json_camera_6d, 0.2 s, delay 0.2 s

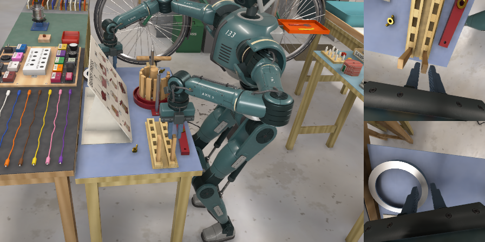R -358 -275 1722, -9 80 59, 86 -23 45, 28. L -25 47 1181, -9 80 59, 98 -3 20, 21. Base. Camera 872, 9 -80 -59
{"right": {"position": [-0.358, -0.275, 1.722], "rotation": [-0.502, -0.552, 0.666, 0.860, -0.235, 0.453], "gripper": 0.028}, "left": {"position": [-0.025, 0.047, 1.181], "rotation": [-0.184, -0.594, 0.783, 0.978, -0.034, 0.204], "gripper": 0.021}, "base": [0.000, 0.000, 0.000]}

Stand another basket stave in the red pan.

{"right": {"position": [-0.358, -0.275, 1.722], "rotation": [-0.502, -0.552, 0.666, 0.860, -0.235, 0.453], "gripper": 0.028}, "left": {"position": [-0.027, 0.061, 1.191], "rotation": [-0.188, -0.595, 0.781, 0.978, -0.038, 0.206], "gripper": 0.021}, "base": [0.000, 0.000, 0.000]}
